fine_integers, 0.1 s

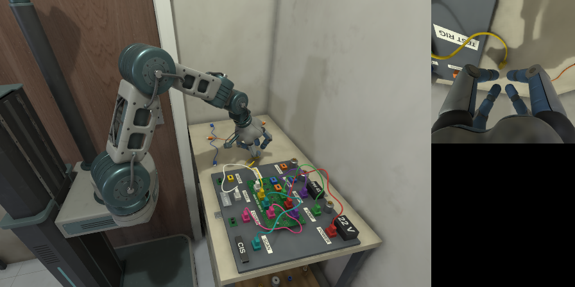R 576 71 58, 43 20 -88, 27 90 34, 25, tips 0 -25 156, 23 0 155, 0 19 155, -19 0 155. Base. Camera 295 -598 562, 14 82 -56, 98 -20 -5
57576,7137,5798,4803,26681,3929,2478,0,-2465,15556,2320,0,15488,0,1913,15462,-1943,0,15471,0,0,0

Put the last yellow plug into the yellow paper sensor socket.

57593,7139,5786,4817,26676,3954,3527,0,-2727,15790,2726,0,15797,0,2728,15771,-2756,0,15778,-1,0,-2
